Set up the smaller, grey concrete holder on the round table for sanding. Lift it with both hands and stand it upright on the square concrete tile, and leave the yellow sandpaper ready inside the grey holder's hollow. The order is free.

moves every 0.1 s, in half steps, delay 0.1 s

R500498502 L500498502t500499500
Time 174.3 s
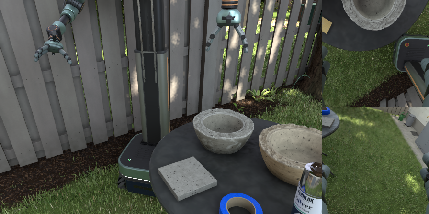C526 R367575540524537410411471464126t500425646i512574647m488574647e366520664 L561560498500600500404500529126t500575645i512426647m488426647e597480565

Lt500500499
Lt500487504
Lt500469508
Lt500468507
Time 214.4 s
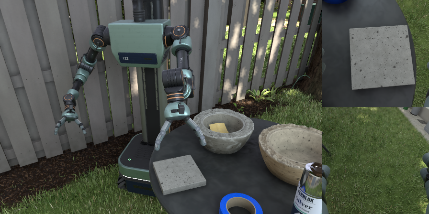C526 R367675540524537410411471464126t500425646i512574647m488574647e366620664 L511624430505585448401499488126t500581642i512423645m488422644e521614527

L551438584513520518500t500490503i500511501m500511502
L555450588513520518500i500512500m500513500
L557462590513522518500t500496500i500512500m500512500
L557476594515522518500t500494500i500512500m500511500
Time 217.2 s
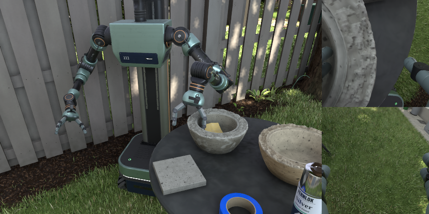C526 R368674540524537410411470464126t500425646i512574647m488574647e366620663 L516633473471589466404472508100t500550645i512436644m488431643e571617554

R498500500 L408502491500486506500i500525502m500534503
R502500498 L416500489500484506500i500524501m500533502
L418498487500482506500i500520500m500529500
R500498500 L419496485500482506500i500516500m500527500
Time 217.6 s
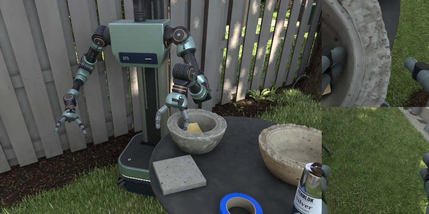C526 R367675540524537410411471464126t500425646i512574647m488574647e366620664 L500634471474589463404471497083t500550645i512452646m488448646e544630549

R498498502 L417496481500482504500
L419496477498480504500i500510500
L421494475498480504500i500508500
L427494474498482502500i500506500
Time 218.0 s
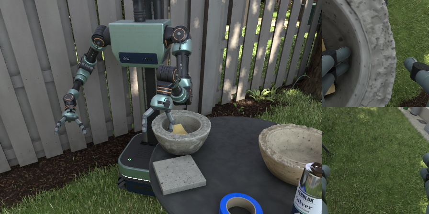C526 R367674540524537410411471464126t500425646i512574647m488574647e366620663 L486634466479589460406470483078t500550645i512458647m488453647e520632547

L437496476498484502500i500504500m500520499
L447494478498488504500i500503500m500519499
L459494483498490504500i500502500m500518499
L470496487i500501500
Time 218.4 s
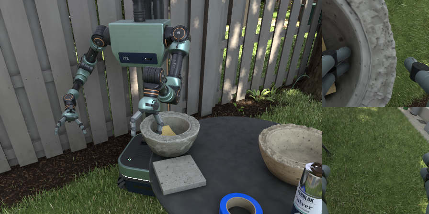C526 R367675540524537410411471464126t500425646i512574647m488574647e366620664 L476634461483589459408470473078t500550645i512457647m488453647e504629547

L478496493498496502500i500500499m500518498
Li500500499
L488496496498500504500i500501500
Li500501500
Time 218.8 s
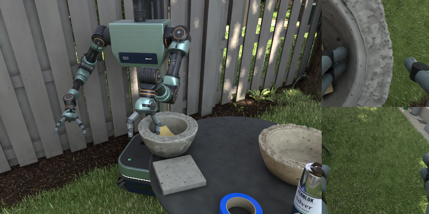C526 R367675540524537410411471464126t500425646i512574647m488574647e366620663 L474634460485589458409471471082t500550645i512453646m488449647e500628546

hold
L484496501i500501500
L476496503
L476498503i500501501m500524499
Lm500526499
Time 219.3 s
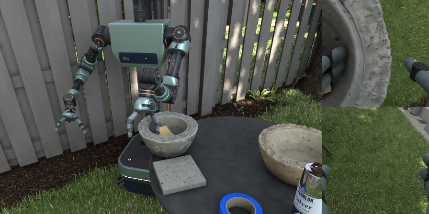C526 R367674540524537410411471464126t500425646i512574647m488574647e366620663 L473634460485589458409471471085t500550645i512451646m488447646e499628547

Lm500528499
Lm500529498
R500498500t500502500i500498500m500498500 L486498502t500501500i500503500m500526499
R516486487500494498500t500511500i500489500m500489500 L490492504
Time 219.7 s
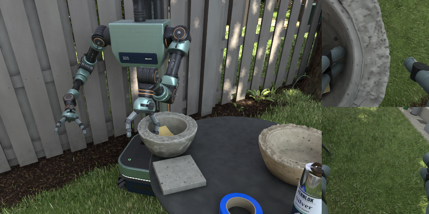C526 R367674540524537410411471464126t500425646i512574647m488574647e366620663 L473634460485589457409471471085t500550645i512450647m488446646e499628547

R537470469502486494500t500512500i500488500m500488500 L498486506m500527499
R556454452506478492500t500510499i500489499m500489499 L504476506496498504500m500528499
R564448446508476490500t500507499i500490499m500490499 L506464508494498502500i500501500
R570442440508474490500t500506500i500489500m500489500 L506452506492498502500i500499500
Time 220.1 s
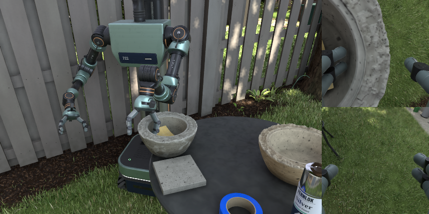C526 R376668533535538414415475454104t500438646i512560647m488560647e367623660 L474631461484588456409470472081t500551645i512452647m488453647e500628547

R572442438506472488500t500506500i500488500m500488500 L504446504492496500500i500498500
R572442438506472490500t500506500i500487500m500487500 L506444504492496498500m500513498
R574440438506472490500t500508500i500488500m500488500 L508442504490498498500m500507499
R574440438508472490500t500508500i500495500m500495500 L518444501490500498500m500500501
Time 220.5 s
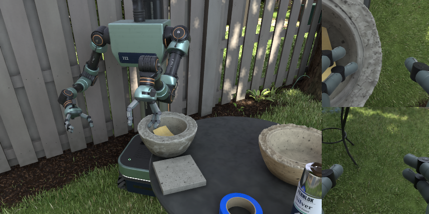C526 R391656520554538425424484437083t500445646i512545646m488545646e373633645 L475620462486586451409469472074t500551645i512450647m488470645e498626545

R574442438508472490500t500509500i500495500m500495500 L528450501490502498500m500484501
R574442438506472490500t500509500 L542458501490504498500m500481501
R576440437506472490500t500499500i500498500m500498500 L552462500490506498500m500484500
R574442438508472490500t500509499i500490499m500490499 L560468502492508498500
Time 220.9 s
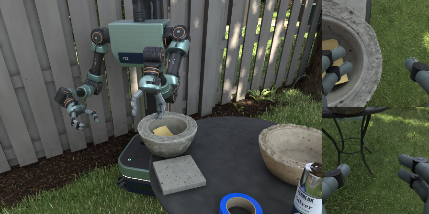C526 R407645507570536439437493423067t500456646i512540647m488540647e384641621 L481611461486582445408468476081t500551645i512450647m488456647e500625542

R574442438508472490500t500504500i500499500m500499500 L562472502492510500500
R574442438506472490500t500513499i500492499m500492499 L564474502490510500500
R576440437506474490500t500501500i500504500m500504500 L564474502490510500500
R574440438506474490500 L562474502492510498500
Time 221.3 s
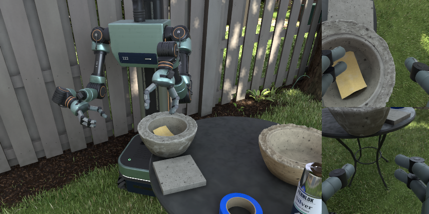C526 R423633494583533456453501412053t500463645i512534646m488534646e395638596 L494605462483579440407468484084t500551645i512450647m488450647e519625538

R574440438506474490500i500505501m500505501 L562476502492510498500
R572442438508474490500t500498500 L558478500492508500500
R572444440508474490500 L554476502492508500500
R570446442506474490500 L550478502492508500500
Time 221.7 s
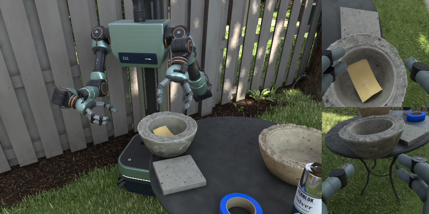C526 R439621482593528475471509405061t500461645i512539647m488539647e403627574 L506600461480575437406468492084t500551645i512450647m488450647e543621537

R562452448504478492500 L546480502494508500500
R553456456504482494500 L542480503494508500500
R543462463504484494500 L540482503494508498500
R533472471504488494500 L536484503494506498500
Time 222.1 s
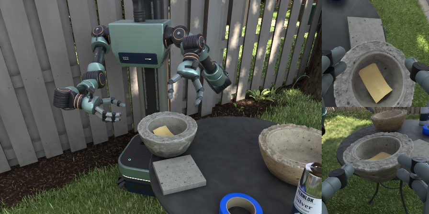C526 R453611471597523491488514402061t500460645i512539647m488539647e406608557 L516597462477572435405468498084t500551645i512450647m488450647e565611541

R525478479502492496500 L528486503496504500500
R516486487 L520488503
R506492496500498500500 L510492502498502500500
L502496502
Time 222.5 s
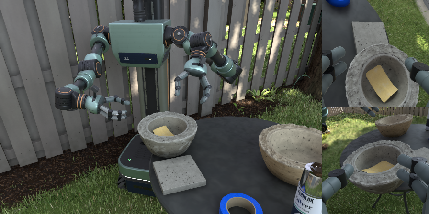C526 R458608467598521497494515401061t500460645i512539647m488539647e406591549 L522594462476571434405469501084t500551645i512450647m488450647e579601547

hold
hold
hold
hold
L498496504
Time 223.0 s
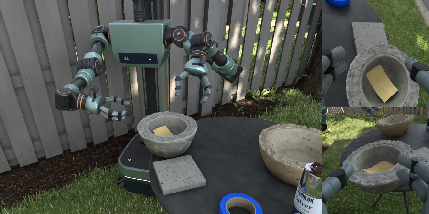C526 R458608467598521498494515401061t500460645i512539647m488539647e405588548 L522594462475571434405469502084t500551645i512450647m488450647e580600547

hold
hold
hold
R500500506 L498500504
R500510506e500516500 L498512504e494520496
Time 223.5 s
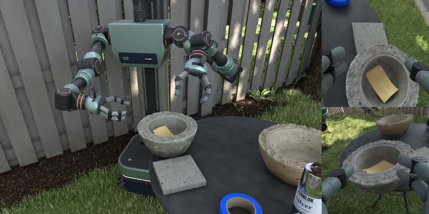C526 R458608467598521498494515401061t500460645i512539647m488539647e405588548 L521594462475571434405469502084t500551645i512450647m488450647e580600547

R500526506e500532500 L500528502e494536496
R498542504e498540498 L500542502e496548498
R498550502e498536498 L500550502e500550502
R498554504e498538498 L500554504e500552504
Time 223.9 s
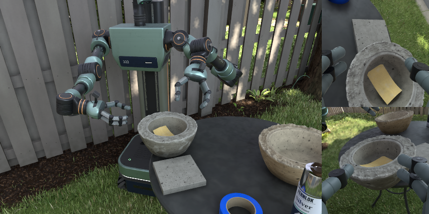C526 R458615467598521497494515401061t500460645i512539647m488539647e405594548 L521601462475571434405469502084t500551645i512450647m488450647e580606547

R498548504e498542498 L500548504e498550500
R500546506e500542500 L498546502e496550498
R500538504e500540500 L498540502e494548498
R500540504e500540500 L500540502e496548498
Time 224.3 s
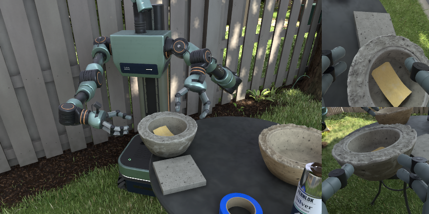C526 R458626467598521497494515401061t500460645i512539647m488539647e405603548 L521612462475571434405469502084t500551645i512450647m488450647e580615548

R498538504e500544500 L500538504e494548494
R498530506e500548502 L500530504e490548490
R498512504e500526502 L498512502
Re500504500
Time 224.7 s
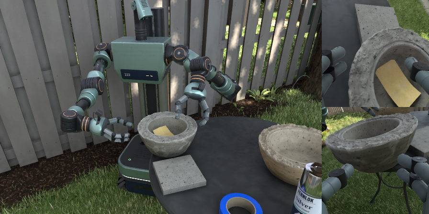C526 R457633467598521497494515401061t500460645i512539647m488539647e405613548 L521620462475571434405469502084t500551645i512450647m488450647e580625547

hold
L500498504
hold
R500498504
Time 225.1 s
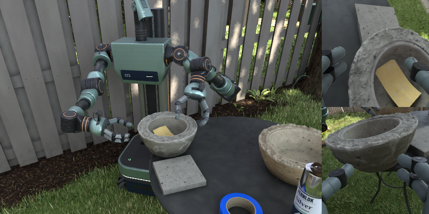C526 R458633467598521498494515401061t500460645i512539647m488539647e405614548 L521620462475571434405469502084t500551645i512450647m488450647e579626547

R508498506 L500512508
R520496505 L500530514
R530496507 L501544516
R532496505 L501544516500502500500
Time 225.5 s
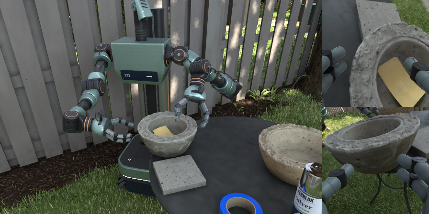C526 R460633467598521498494515401061t500460645i512539647m488539647e406615548 L521624463475571434405469502084t500551645i512450647m488450647e582625549

R526498503 L501538516
R518498503 L500530514
R516498503 L500526512
R516498503 L500526512
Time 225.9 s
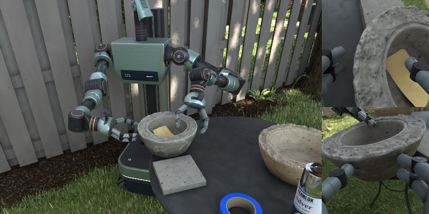C526 R466633467598521498494515401061t500460645i512539647m488539647e410616548 L521632466475571434405469503084t500551645i512450647m488450647e588621556

R512496504 L500518510
hold
hold
Rt500499501
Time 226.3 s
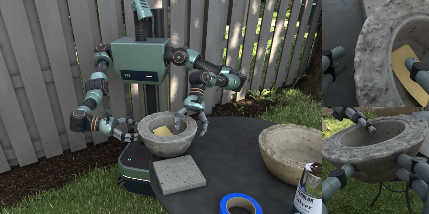C526 R467633467598521498495515401061t500460645i512539647m488539647e410616548 L521635467475571434405469503084t500551645i512450647m488450647e591618558

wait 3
L504498502
hold
hold
L502498504
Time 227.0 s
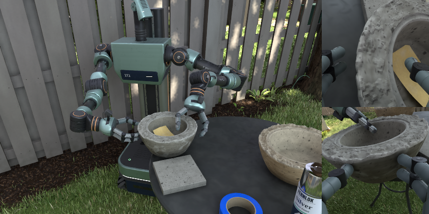C526 R467633467598521498495515401062t500460646i512539647m488539647e410615548 L522635466475571434405469503084t500551645i512450647m488450647e591617558

hold
Lt500492500i500505500m500505500
hold
Lt500494500i500505500m500505500
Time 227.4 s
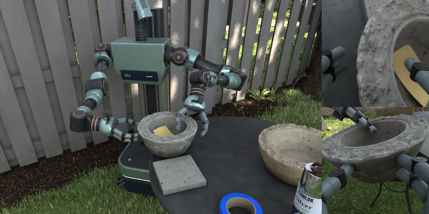C526 R467633467598521498495515401062t500460646i512539647m488539647e410615548 L522635467475571434405469503082t500550645i512451647m488451647e591616558

Lt500499500i500505500m500505500
Li500505500m500505500
Rt500501501 Lt500499500i500505500m500505500
Lt500495500i500505500m500505500
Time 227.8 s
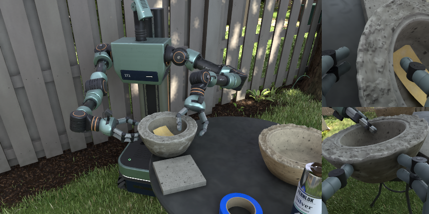C526 R467633467598521498495515401062t500460646i512539647m488539647e410615548 L522635467475571434405469503070t500544645i512457647m488457647e591616558

Rt500501500 Li500505500m500505500
Lt500495500i500505500m500505500
Lt500495500i500505500m500505500
Lt500495500i500505500m500505500
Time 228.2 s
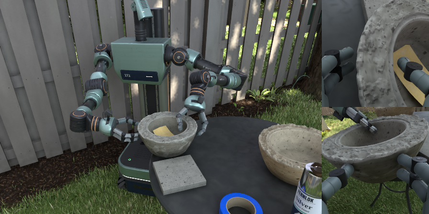C526 R467633467598521498495515401062t500460646i512539647m488539647e410615548 L522635467475571434405469503060t500540645i512463647m488463647e591616558

Lt500495500i500505500m500505500
Lt500495500i500505500m500505500
Lt500495500i500505500m500505500
Lt500495500i500505500m500505500
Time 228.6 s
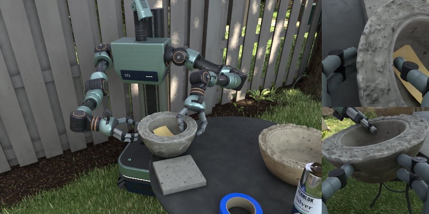C526 R467633467598521498495515401062t500460646i512539647m488539647e410616548 L522635467475571434405469503049t500534645i512468647m488468647e591616558

Ri500500499 Lt500495500i500505500m500505500
Lt500495500i500505500m500505500
Lt500495500i500505500m500505500
Lt500501500i500505500m500501500
